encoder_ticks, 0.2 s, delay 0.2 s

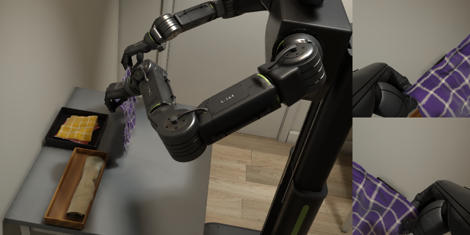R joints 44 49 -63 108 30 -56 61, 539 -165 261, 6 17 -98, 100 6 8, 0, tips 13 37 102, 18 47 105, 3 47 103, -11 44 102, -23 45 92. L joints 59 32 -83 103 25 -65 76, 538 37 261, 6 -13 -99, -99 12 -8, 0, tips 12 -42 100, 19 -45 105, 4 -45 104, -10 -41 102, -23 -43 92. Torso joints 918. Base. Camera 286 1093 1111, 5 -78 -63, -98 -15 11
2544,2610,1328,3280,2391,1405,2742,0,13,37,102,18,47,105,3,47,103,-11,44,102,-23,45,92,2720,2413,1104,3224,2332,1309,2908,0,12,-42,100,19,-45,105,4,-45,104,-10,-41,102,-23,-43,92,918,0,0,2048

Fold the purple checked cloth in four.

2560,2609,1332,3214,2419,1433,2701,0,15,49,96,17,37,101,3,45,102,-11,44,102,-23,46,92,2728,2344,1110,3133,2339,1314,2901,0,14,-51,97,17,-35,101,4,-42,103,-10,-41,102,-23,-43,92,918,0,0,2048
